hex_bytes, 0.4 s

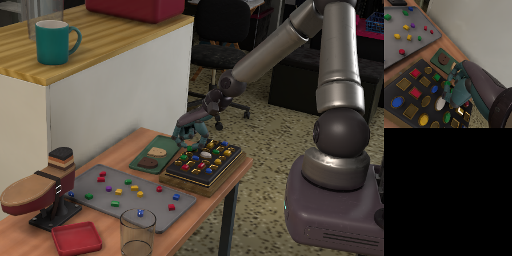R 49 741 1485, 6 100 -2, -96 6 28, 5, tips 18 33 107, 18 59 108, 6 45 63, -10 42 56, -22 42 51. Camera 1584, 3 41 91, 100 -8 0

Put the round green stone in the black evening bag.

7F680B896800800800FFF800800800800800800800800800800800800800800800
